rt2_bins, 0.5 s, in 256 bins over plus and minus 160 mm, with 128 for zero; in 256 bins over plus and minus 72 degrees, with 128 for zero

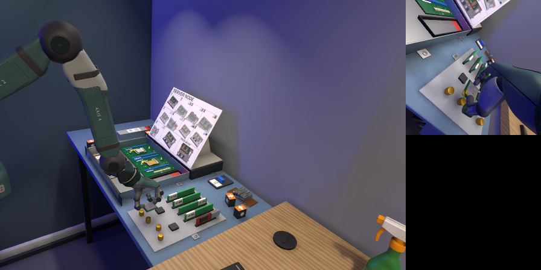R 455 -298 909, -7 -19 -98, 93 -38 1, 18, tips 17 23 107, 17 70 108, 7 44 67. Base. Camera -162 -800 1548, 81 42 -40, 49 -86 9

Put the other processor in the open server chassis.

0 81 134 164 128 128 121 246 129 129 128 128 128 128 128 128 126 128 128 128
